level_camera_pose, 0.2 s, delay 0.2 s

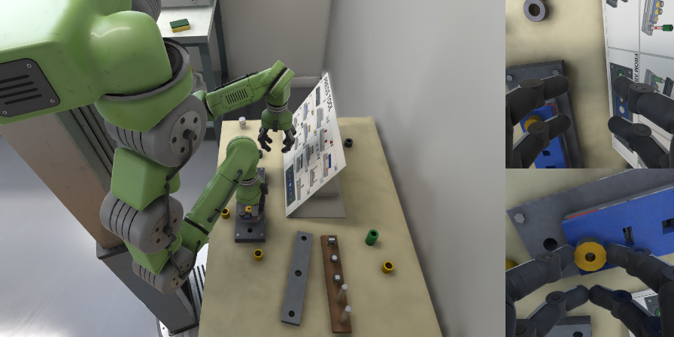R -38 847 537, 7 100 -2, 27 0 96, 20, tips 18 -17 146, 18 18 147, -18 6 143, -18 -8 143. L 38 778 740, 0 100 0, 99 0 -17, 33, tips 19 25 147, 18 -24 146, -18 -24 147, -18 24 146. Base. Camera 927, -4 77 64, 100 5 0
R490712384507600498527500596020t500500500i500500500m500500500r500500500 L509695435500600500599500483033t500500500i500500500m500500500r500500500 B500500500

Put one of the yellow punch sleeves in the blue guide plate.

R488712381503600494591500541005t500506498i500488496m500501500r500499500 L509694435500600500599500483033m500500499
